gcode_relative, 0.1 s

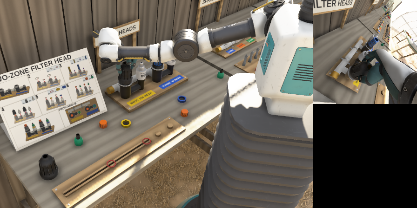R 565 -317 177, 0 0 -100, -58 -81 0, 46, tips 14 16 124, 24 76 126, 6 78 125, -10 42 56, -22 42 51. Base. Camera 347 858 987, 4 -76 -65, -99 -11 6

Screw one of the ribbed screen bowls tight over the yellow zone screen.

G91 G1 X-0.5 Y0.1 Z-0.8 A0.0 B0.0 C2.8 S31.8
M100 (thumb) -1.4 -14.6 4.0
M100 (index) 0.9 7.4 1.5
M100 (middle) 0.1 7.5 2.1
